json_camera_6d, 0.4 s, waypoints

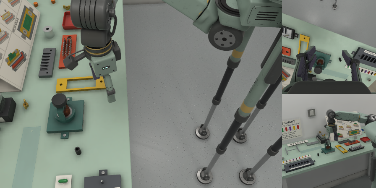R -96 -23 733, 0 57 82, 40 75 -52, 79. Base. Camera 759, 0 -58 -82
{"arm": {"position": [-0.096, -0.023, 0.733], "rotation": [0.918, -0.326, 0.225, 0.396, 0.754, -0.525], "gripper": 0.079}, "base": [0.000, 0.000, 0.000]}

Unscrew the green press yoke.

{"arm": {"position": [-0.165, -0.019, 0.742], "rotation": [0.872, 0.404, -0.276, -0.489, 0.714, -0.500], "gripper": 0.079}, "base": [0.000, 0.000, 0.000]}
